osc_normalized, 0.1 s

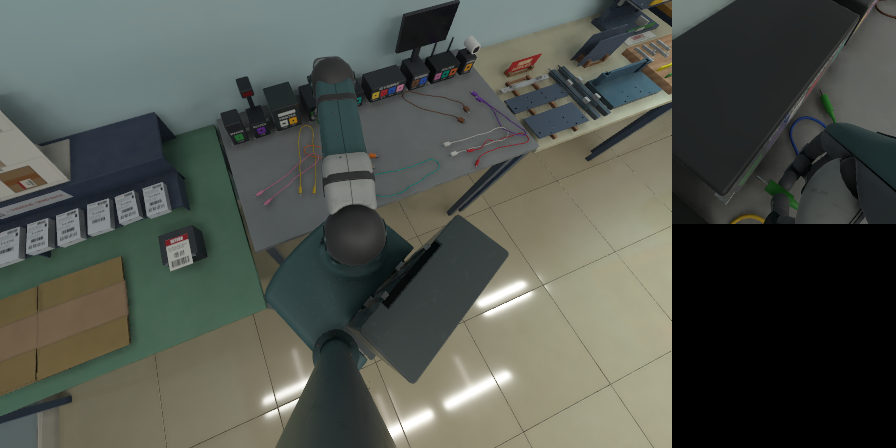R 602 -398 29, 45 40 -80, -27 -79 -55, 0, tips 18 35 106, 19 55 108, 6 45 63. Base. Head -46 69. Camera -21 132 903, 25 -26 -93, -72 -69 0

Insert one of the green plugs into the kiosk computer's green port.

[0.000, 0.000, 0.000, 0.018, 0.021, -0.007, 1.00, 0.000, 0.000, 0.000, 0.000, 0.000, 0.000, 0.000, 0.000, 0.000, 0.000, 0.000, 0.000, 0.000, 0.000]
